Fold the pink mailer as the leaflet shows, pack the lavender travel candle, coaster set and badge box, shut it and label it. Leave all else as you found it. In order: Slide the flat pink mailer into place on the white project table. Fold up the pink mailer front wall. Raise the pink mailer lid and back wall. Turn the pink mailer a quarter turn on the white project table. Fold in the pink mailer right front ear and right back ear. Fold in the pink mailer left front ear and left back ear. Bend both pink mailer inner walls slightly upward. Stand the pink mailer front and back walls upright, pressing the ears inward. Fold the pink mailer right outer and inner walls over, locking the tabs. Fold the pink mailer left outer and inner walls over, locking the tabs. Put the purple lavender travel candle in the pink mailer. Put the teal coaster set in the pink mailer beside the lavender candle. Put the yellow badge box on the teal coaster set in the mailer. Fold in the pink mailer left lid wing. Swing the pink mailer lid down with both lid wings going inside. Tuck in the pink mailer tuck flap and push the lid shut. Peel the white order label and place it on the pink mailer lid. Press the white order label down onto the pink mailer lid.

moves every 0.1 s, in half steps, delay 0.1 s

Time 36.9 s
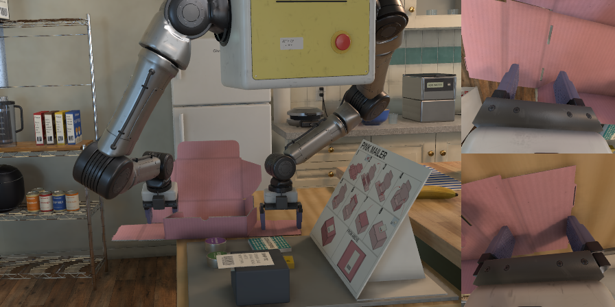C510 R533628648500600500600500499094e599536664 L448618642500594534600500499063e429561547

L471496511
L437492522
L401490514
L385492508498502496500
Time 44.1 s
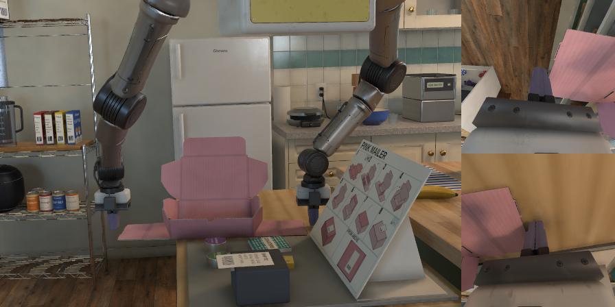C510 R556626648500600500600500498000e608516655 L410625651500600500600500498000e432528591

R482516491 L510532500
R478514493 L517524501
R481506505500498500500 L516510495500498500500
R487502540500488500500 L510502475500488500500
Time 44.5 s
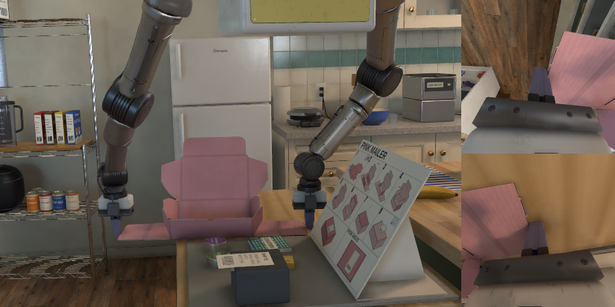C510 R553628647500600500600500497000e605519654 L412630651500600500600500498000e436528595

R492498572500478500500e469478527 L503500457499476502500
R492494559502482501500 L503494467500482500500
R492492524502492501500 L505488491
R494486501 L507484500
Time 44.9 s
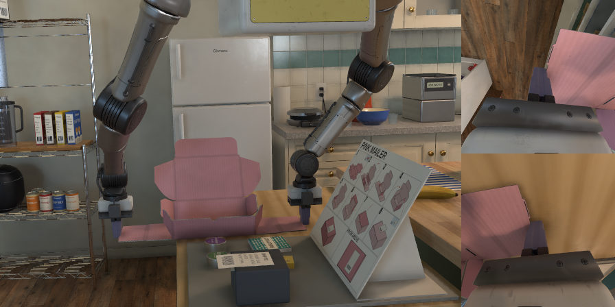C510 R551628658500600500600500509000e600516657 L413629645499600500600501509000e433531585

R492478497 L507480500
R488472499 L510474503
R484468498499500502500 L516468502
R475460496 L523464503
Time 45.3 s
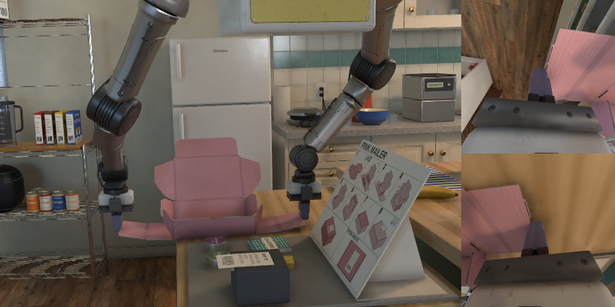C510 R551623658501600501600499509000e602514659 L414624644499600500600501509000e430531580

R465458496e494480518 L532466504
R456460494e482484517 L544480506
R449468494e476490512 L551494506
R449478494 L549502505
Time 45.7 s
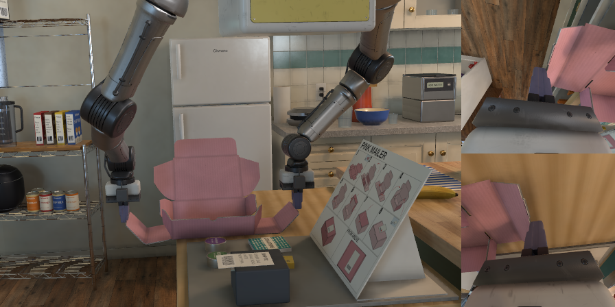C510 R544614657501600500600499509000e601510662 L420618645499600500600501509000e428531575

R453486492 L545506504
R458492493 L538508504
R469498494 L526506502
R511508499 L488500499
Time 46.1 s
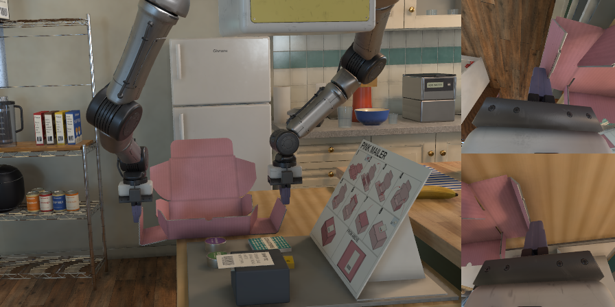C510 R536611657500600500600500509000e596509663 L428619646499600500600501509000e431533575

R553518503e535498497 L452494493
R575524505e546496495 L431492492
R566520506e544496496 L432492493
R542512505 L460494497
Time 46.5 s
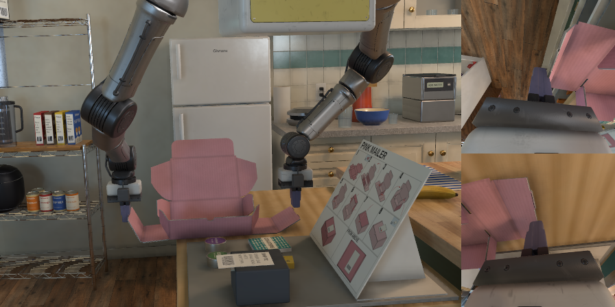C510 R546615657500600500600500509000e601509663 L418618645500600500600500509000e428531575

L486498499
hold
R500500500
R500494500500498500540 L500494500500498500540
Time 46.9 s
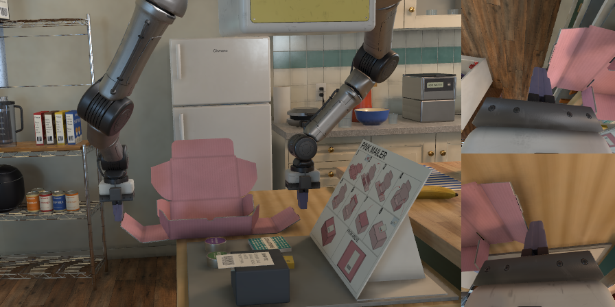C510 R550616658500600500600500509000e605509662 L415617645500600500600500509000e426530575

R496460499500484500540 L496462499500500500540
R490428500500470500540 L494432501500500500540
R473432499500454500540e488450536 L515426504500500500540
R461454495497442500540e464462530 L546442505500500500540
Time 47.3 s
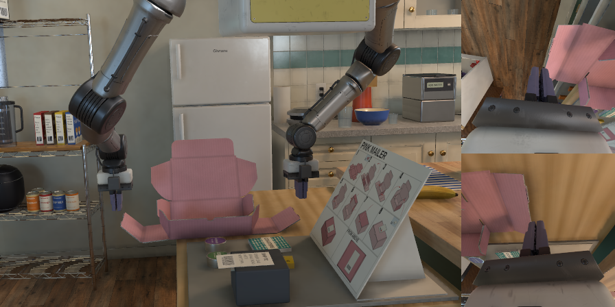C510 R548606657499600500597500525006e607504666 L414607645500600500600500510008e422528571

R451474492497436500540e461486515 L571466507498500499540
R448486492499436502540e455496509 L585488508498500499540
R446492494499436502540e454502505 L591498510500500500540
R445494496500436500540e453504502 L591500510500500500540
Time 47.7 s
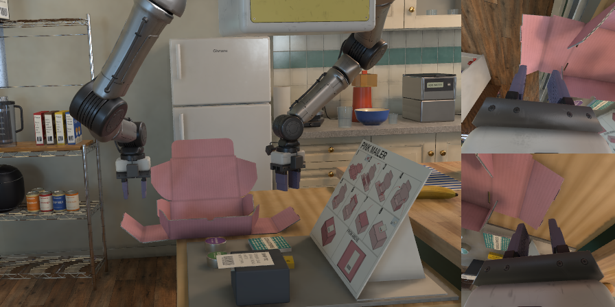C510 R537600656499600498575502566042e598499670 L430601646500600500600500510044e423529569

R445496493500436500540 L588506510500500500540
R445496493499438502539 L582516508500500500532
R445498496499438502500e450504497 L561542506
R443504499499436502500e449510491 L536570502
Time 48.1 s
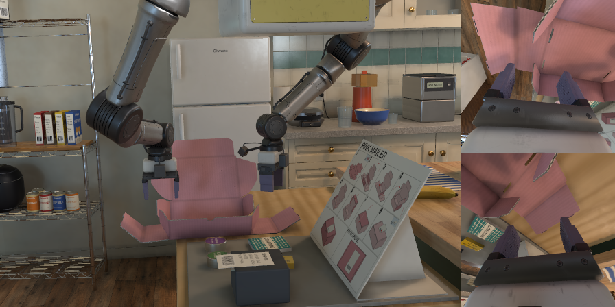C510 R526600655499600498536502593078e587499671 L448603648500600500600500510080e432534571

R439516504497436500500 L516584499
R440524512499442502500 L504580501
R463518509499464502500 L499550502
R489506501
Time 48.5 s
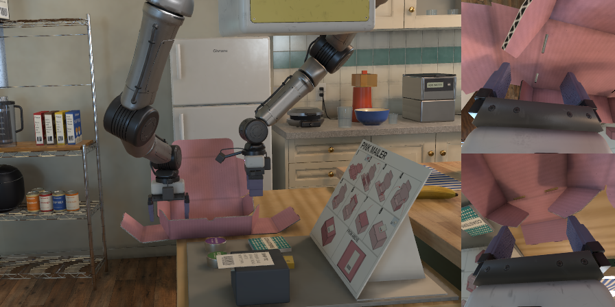C510 R513603656500600496493504600094e574501668 L451620649500600500600500510090e440537576

hold
hold
L498500499
hold
R498504516
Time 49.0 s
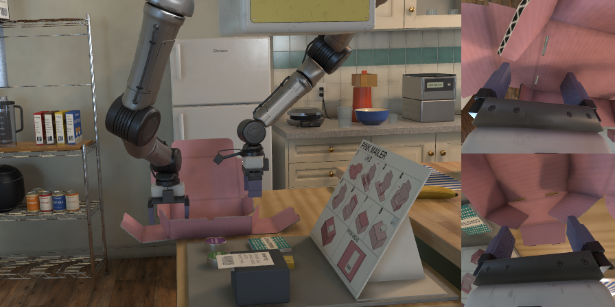C510 R513603656500600496491504600094e572501668 L451621649500600500600500510090e441537576

R495512542500498500500
R495514546
R496512525498500499500
R499512504496500499500
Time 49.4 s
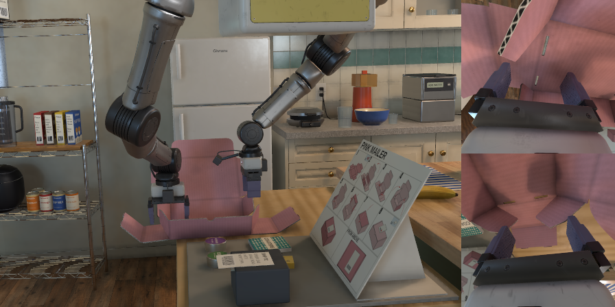C510 R512605664500600496490504599094e571502667 L451621649500600500600500510090e441537576

R501512496496500499500
R501510488496500499500
R501506478
R504506465497500500500e498502499
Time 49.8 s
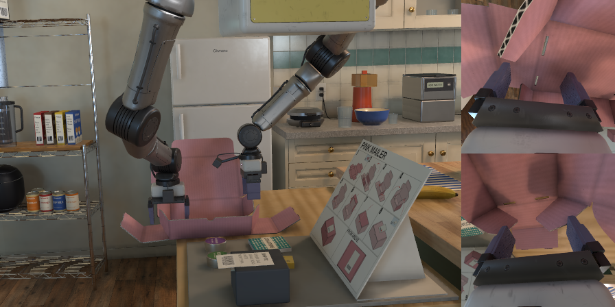C510 R512607663501600493491507599094e570504665 L451621649500600500600500510090e441537576

R506508459496500499500
R506510459491500498500
R506510459486500499500
R506512469
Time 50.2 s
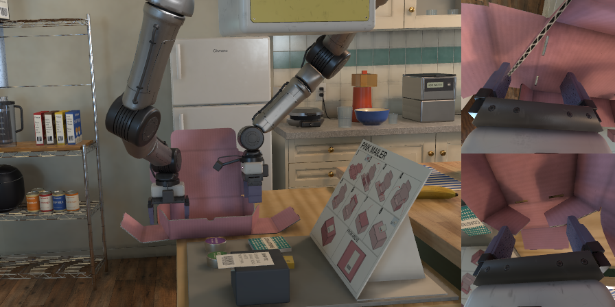C510 R513608655501599489491511599094e570505665 L451621649500600500600500510090e441537576

R505514481503500500500
R503514492510500500493
R502510501507500500500
R500510503504500501484
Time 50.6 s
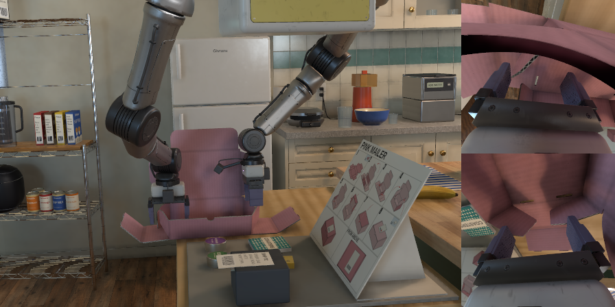C510 R513609652501600491490509599094e571506664 L451621649500600500600500510090e441537576

R500512503504500501500
R501512506507500500476e503514492
R499512504510500500500e507516490
R499510504512500501487e505512491
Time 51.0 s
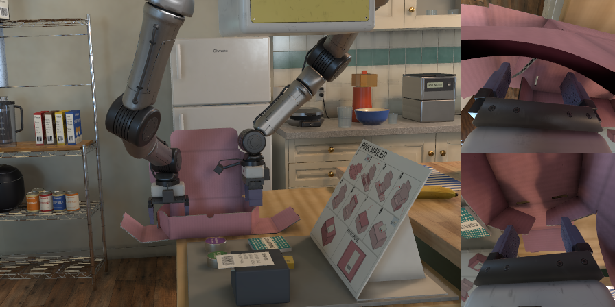C510 R513610654501600495490505599071e571507664 L451621649500600500600500510090e441537576

R499510504513500503500
R500508503512502501500
hold
hold
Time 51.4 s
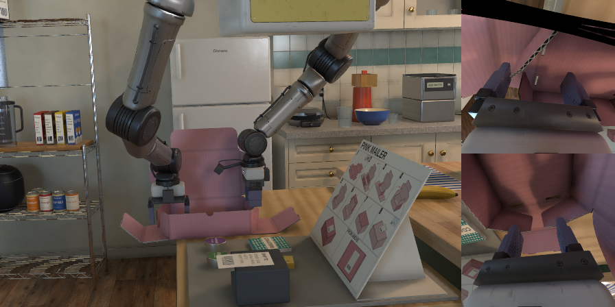C510 R513611655500600502490498600061e572508663 L451621649500600500600500510090e441537577

hold
L500510497498502499460
L501518498498502499460
L501514498500502500460
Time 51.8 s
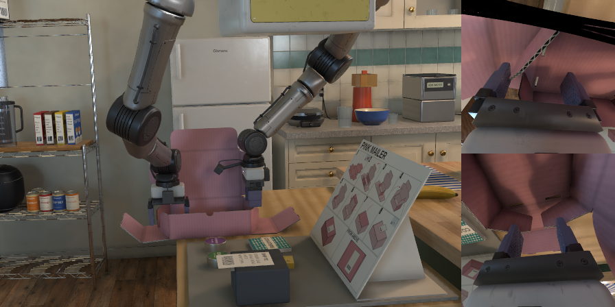C510 R513611655500600502490498600061e572508663 L451622649500600499600500509090e442537577

hold
L498502496500500500460
L500500497500500500460
R501510496 L501500498500500500460
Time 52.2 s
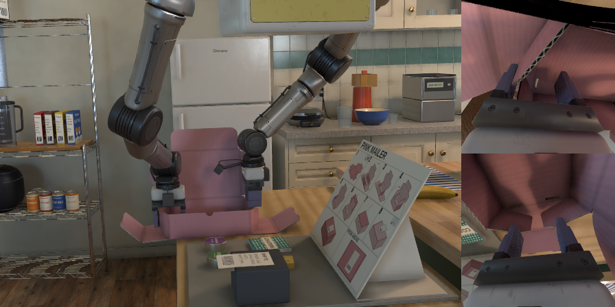C510 R513610655500600502490498600061e572508663 L451624649500600500600500508062e442537578

L501500498500500500460
L500500497500500500460
L500500497500500500460
hold
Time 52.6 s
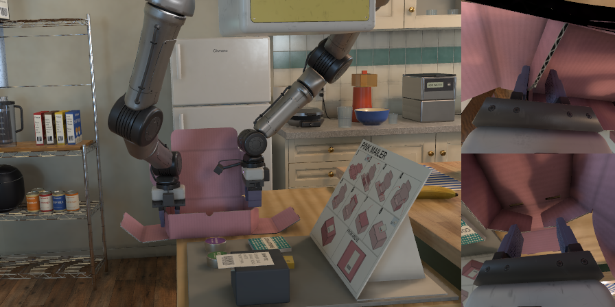C510 R513611655500600502490498600061e571508663 L451623649500600500600500508026e442537578

hold
hold
hold
hold
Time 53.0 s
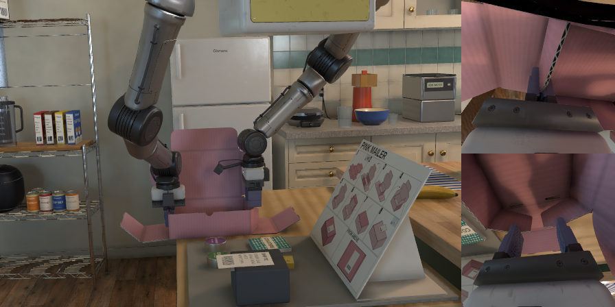C510 R513611655500600502490498600061e571508663 L451623649500600500600500508002e442537578

hold
L500504500
R505506496 L500506500
R525496497
R547486498
R562490502497500500497
R560506504496502499497
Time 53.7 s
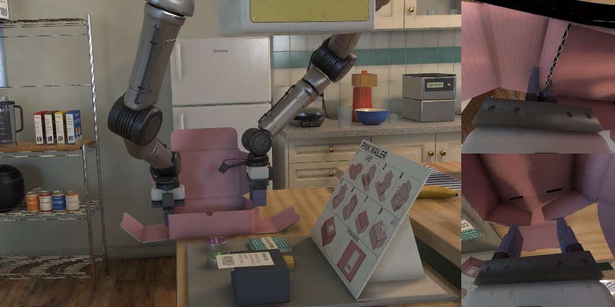C510 R518609655500600502490498600062e576507665 L451623649500600500600500508002e442537578

R537536501e533528483
R510554500
R500540497
R499514502
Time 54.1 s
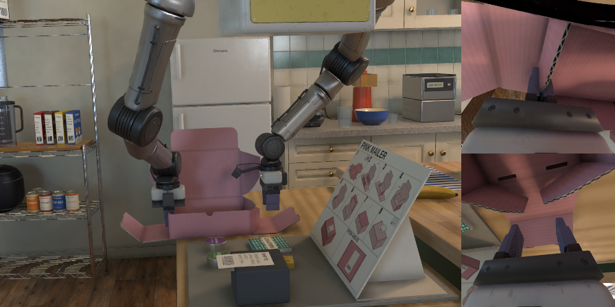C510 R526616655500600500491500600059e583511662 L451623649500600500600500508002e442538578

hold
hold
hold
hold
R470504497
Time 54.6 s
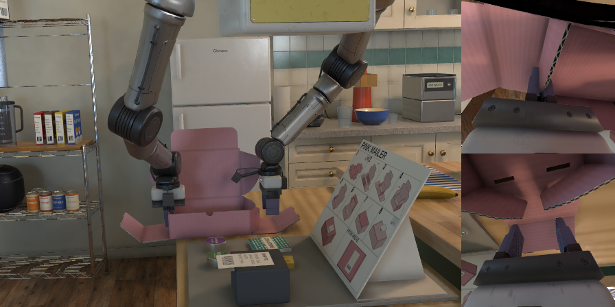C510 R526617655500600500491500600059e582512661 L451623649500600500600500508002e442538578

R439510494500500500503
R425512493
R431514495500500500517
R435514493
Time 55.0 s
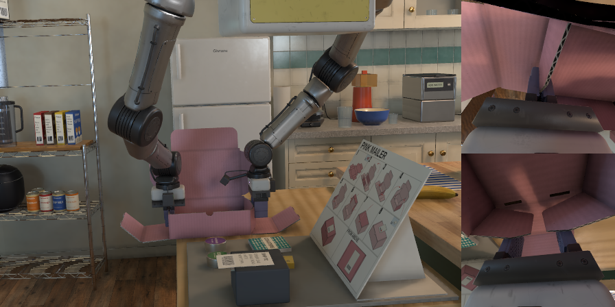C510 R515619654500600500491500600059e573515658 L451623649500600500600500508002e442538578

R439512494500500500527
R446510494
R454508495502500501511
R465504496
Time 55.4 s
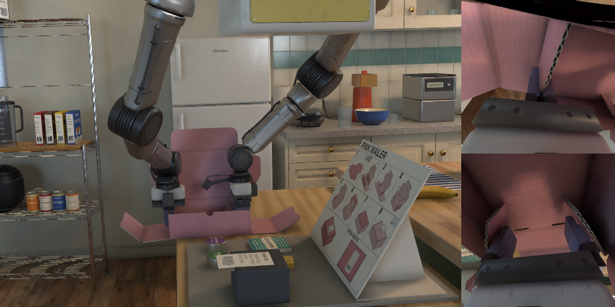C510 R502622653500600500491500600091e561518650 L451623649500600500600500508002e442538578

R477502500500500500500
R488500506
R497500508
R501500496e496494505
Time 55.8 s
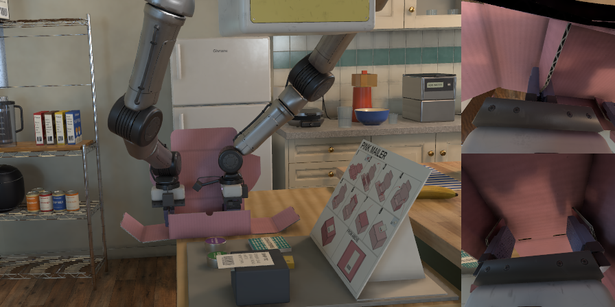C510 R497622653500600500491500600094e555519646 L451623649500600500600500508002e442538578

R509500485
R540494493
R579488513500500500490
R605482521500500500487
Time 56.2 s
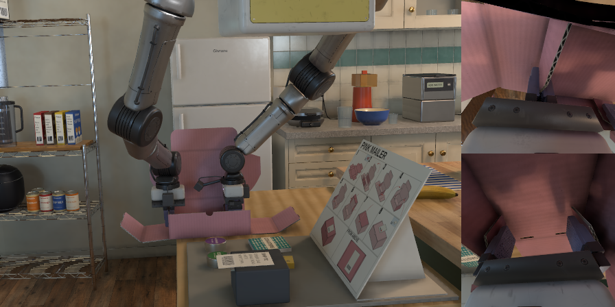C510 R500622652500600500491500600094e558518649 L451623649500600500600500508002e442538578

R612476516500504500463e601470555
R598472507500530500500e597474542
R576470506500558500500e587484524
R566474506498570499500
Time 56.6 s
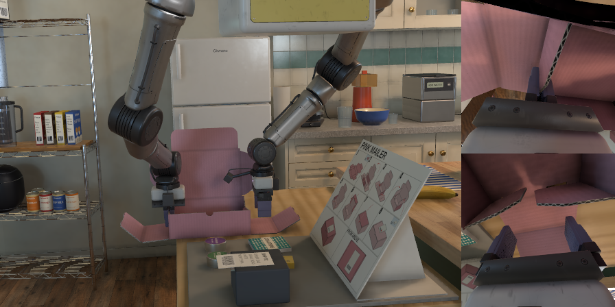C510 R522617655500600501500499600083e580513660 L451623649500600500600500508002e442537578

R569482508498572499500
R572492505500572500500
R574498506500572500500
R574502506500572500500e577504481
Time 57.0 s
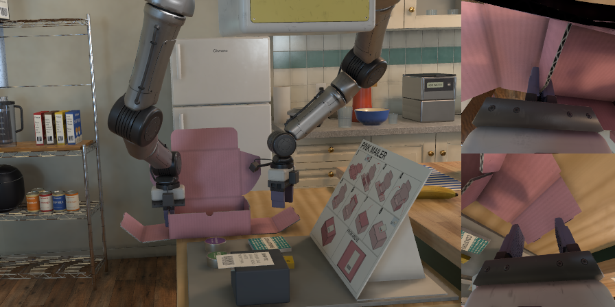C510 R537612656500600501551499586057e598512661 L451623649500600500600500508002e442538578

R574506506500572500500e571502479
R571514507500572500500e565506472
R565528504500570500500e551516466
R548560504500566500500e521532460
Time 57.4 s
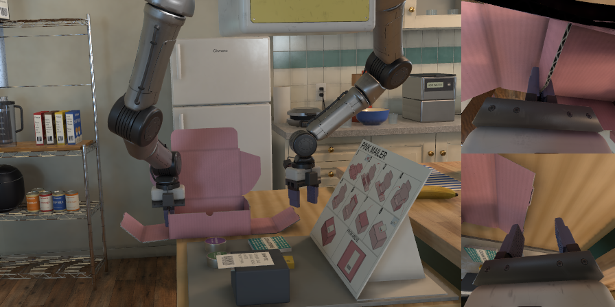C510 R552614658500600500588500547057e614513656 L451623649500600500600500508002e442537578

R528582504500556500500e487546457
R498564499502534501500e470538470
R478526496
R468490498
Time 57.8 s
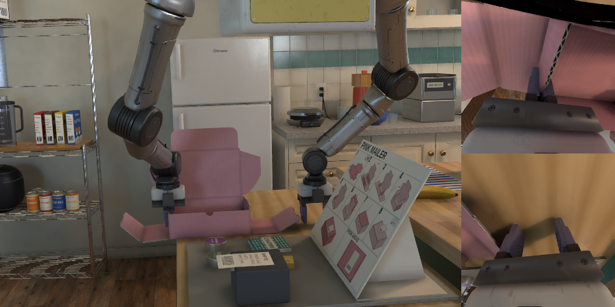C510 R559627658500600500600500509057e613521648 L451623649500600500600500508002e442538578

R470472497
R467470497
R462474496
R455482496
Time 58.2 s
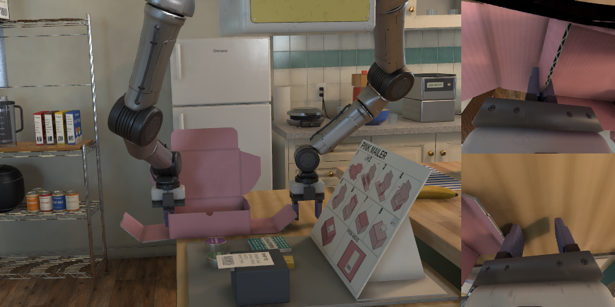C510 R552623658500600501600500508056e611521649 L451623649500600500600500508002e442538578

R455490496
R454500495
R451502495e455508503
R461490495
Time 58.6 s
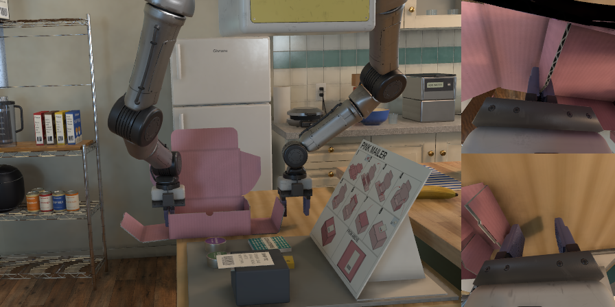C510 R543621657500600501600500509056e605522649 L451623649500600500600500508002e442538578

R477474497
R481468498
R474466498
R462462496
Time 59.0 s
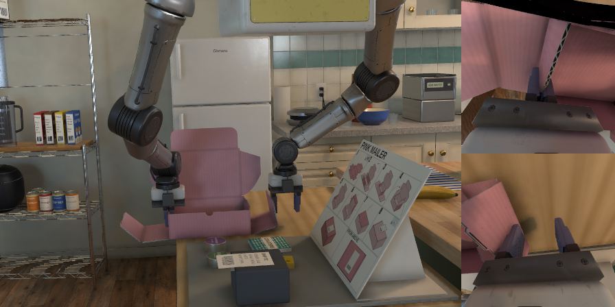C510 R536617656500600501600500509056e602522651 L451623649500600500600500508002e442538578

R454462495
R446468494
R441474492e455496509
R435484493e445500506
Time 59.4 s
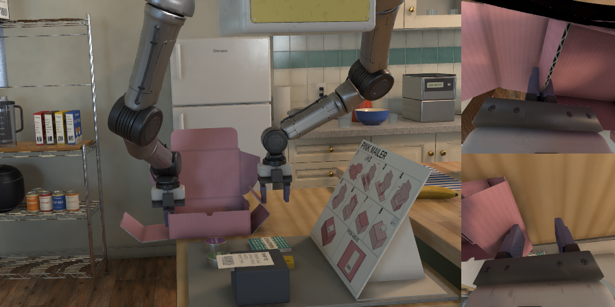C510 R528609655500600501600500509056e598520653 L451623649500600500600500508002e442537578

R438494492
R462500493
hold
hold
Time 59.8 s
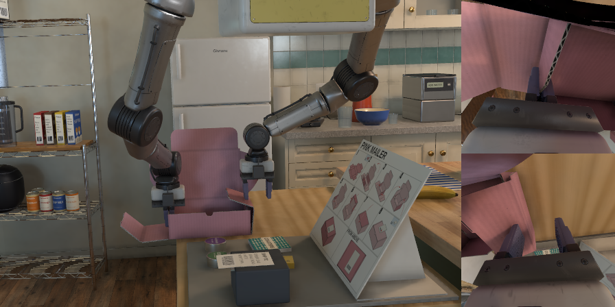C510 R515606654500600501600500509056e588521653 L451623649500600500600500508002e442538578

R503504500
hold
R498504499
R480508497
R461512495
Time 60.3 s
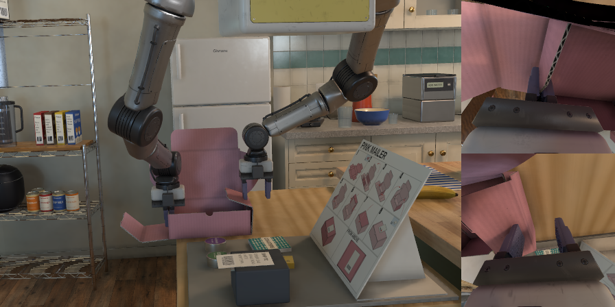C510 R515606654500600501600500509056e587521653 L451623649500600500600500508002e442538578

R455520493
R459526494
R475540496
R491550498
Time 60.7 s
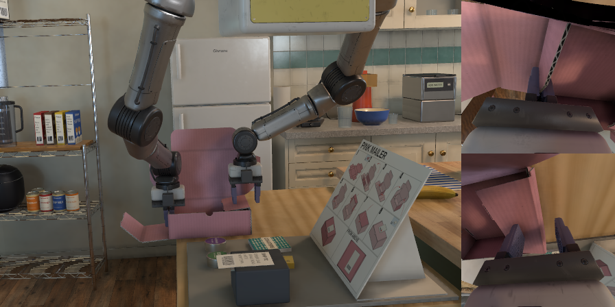C510 R506610654500600501600500509056e578523650 L451623649500600500600500508002e442538578

R503554500e471512478
R507552500500500500460
R506536502500500500460
R504520501500500500460
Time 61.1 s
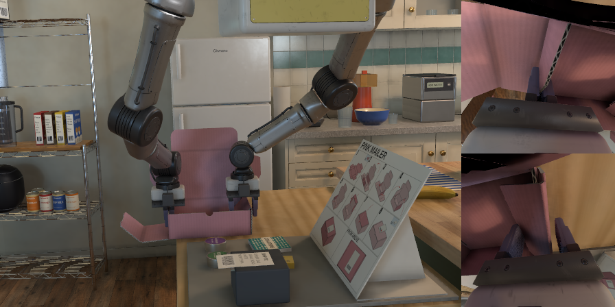C510 R505620653500600500600500509057e571526645 L451623649500600500600500508002e442538578

R504512501
R512510501501500498460
R514506501501500498460
R517504501
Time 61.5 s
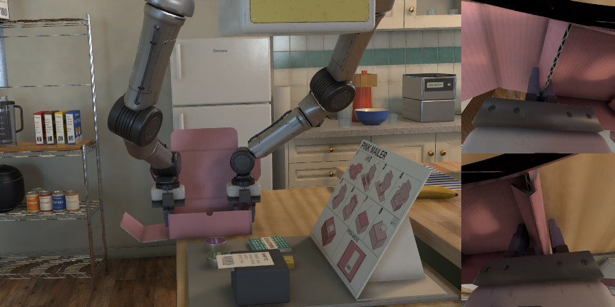C510 R506624654499600500600501509032e570527643 L451623649500600500600500508002e443538578

R517504501
L500506497
R512502501
hold
